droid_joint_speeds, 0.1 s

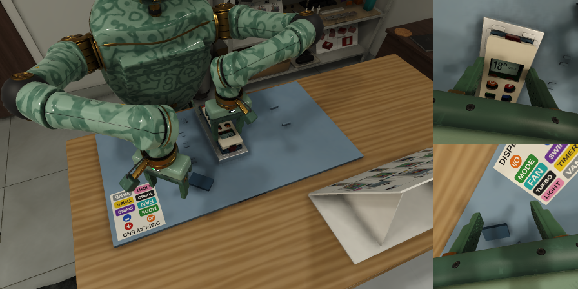R joints 133 24 -101 76 -108 113 -120, 638 -138 893, 0 0 -100, -72 -69 0, 71. L joints 129 25 -94 103 -109 110 39, 525 71 870, 0 0 -100, -6 -100 0, 61. Torso joints 109. Base. Camera 989 -180 1468, -57 27 -78, 42 91 0

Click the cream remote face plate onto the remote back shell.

[0.00, 0.00, 0.00, 0.00, 0.00, 0.00, 0.00, 0.35, 0.01, -0.01, 0.00, -0.02, 0.00, 0.01, -0.01, 0.53, 0.000, 0.000, 0.000, 0.00]
